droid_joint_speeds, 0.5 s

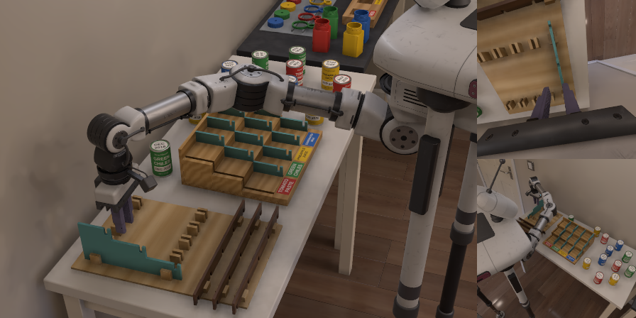R joints -22 102 -90 62 -80 96 -114, 616 520 126, 0 0 -100, -32 95 0, 24. Torso joints 594. Base. Camera -276 1234 1056, 51 -64 -57, -79 -61 -3

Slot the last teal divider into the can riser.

[-0.07, -0.05, -0.04, -0.09, -0.04, -0.04, -0.02, 0.78, 0.000, 0.000, 0.000, 0.000]
